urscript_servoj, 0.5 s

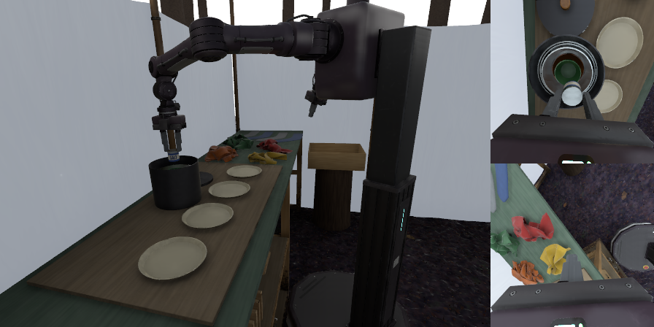R joints 113 74 -123 125 -66 -14 47, 438 -297 1065, 31 0 -95, -95 -1 -31, 0. L joints 92 73 -103 75 -80 4 40, 462 517 1034, 0 -1 -100, -80 -60 0, 41. Torso joints 867. Base. Camera -447 923 1266, 73 -61 -30, -65 -76 -4
servoj([1.9790, 1.2928, -2.1411, 2.1871, -1.1515, -0.2476, 0.8270]) # right
rq_move(255) # right
servoj([1.6110, 1.2688, -1.7962, 1.3170, -1.3919, 0.0635, 0.6983]) # left
rq_move(160) # left
set_torso([0.867])
set_base([0.000, 0.000, 0.0000])

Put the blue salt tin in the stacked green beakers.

servoj([2.0086, 1.2916, -2.1665, 2.1917, -1.1502, -0.2408, 0.8313]) # right
servoj([1.6917, 1.1794, -1.9137, 1.2529, -1.3570, 0.1204, 0.6721]) # left
rq_move(167) # left
set_torso([0.865])
set_base([0.000, 0.000, 0.0003])
